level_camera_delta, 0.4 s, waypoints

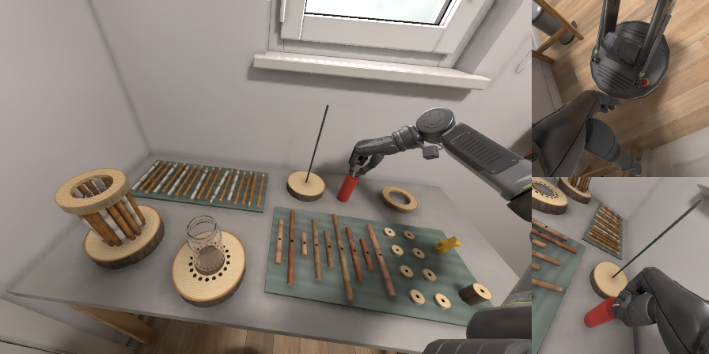R 311 361 463, -10 99 4, -93 -10 36, 0, tips 15 39 125, 16 55 126, 6 44 65, -10 41 59, -22 40 53. L -299 629 -65, -48 88 -4, -88 -48 2, 96, tips 15 12 123, 21 -106 124, 4 -106 125, -13 -107 122, -28 -104 102. Base. Head -24 32. Camera 1269, 4 65 76, 100 -7 0

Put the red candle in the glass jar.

R460345476500494499501t501508498i501492498m500500501r500500500l500500500 L500500500500500500500 B500500500
